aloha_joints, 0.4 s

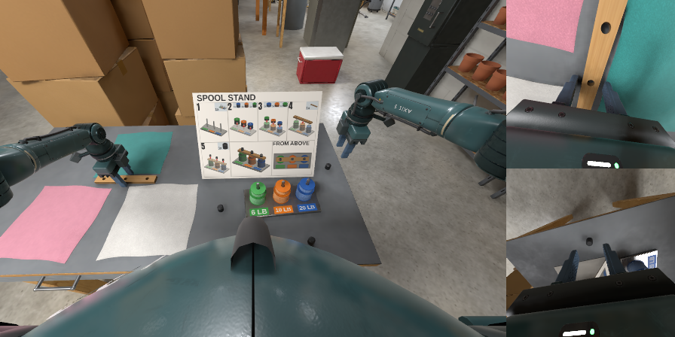R joints 79 37 -92 58 -93 77 111, 586 -311 914, 1 -1 -100, -100 -1 -1, 45. L joints 68 45 -94 42 95 -65 -93, 534 468 815, -1 -1 -100, 100 1 -1, 47. Torso joints 464. Base. Head 0 50. Camera 106 0 1387, 64 0 -77, 0 -100 0
[1.180, 0.786, -1.642, 0.733, 1.658, -1.141, -1.626, 0.42, 1.373, 0.645, -1.610, 1.014, -1.631, 1.345, 1.944, 0.41, 0.464, 0.000, 0.000, 0.000, 0.000, 0.879]

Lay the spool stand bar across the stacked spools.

[1.179, 0.784, -1.641, 0.730, 1.658, -1.141, -1.628, 0.33, 1.373, 0.645, -1.610, 1.014, -1.631, 1.345, 1.944, 0.41, 0.464, 0.000, 0.000, 0.000, 0.000, 0.876]
